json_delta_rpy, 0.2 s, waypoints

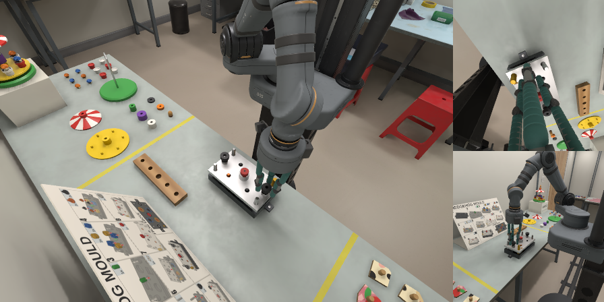R 363 173 98, 1 0 -100, 95 32 1, 34. Base. Camera 694 293 657, -48 -41 -78, -67 74 3

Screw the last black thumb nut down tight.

{"arm": {"rotation": {"roll": 0.0, "pitch": 0.0, "yaw": 27.5}}, "base": {"forward": 0.0, "left": -0.1, "turn_left": 0.0}}
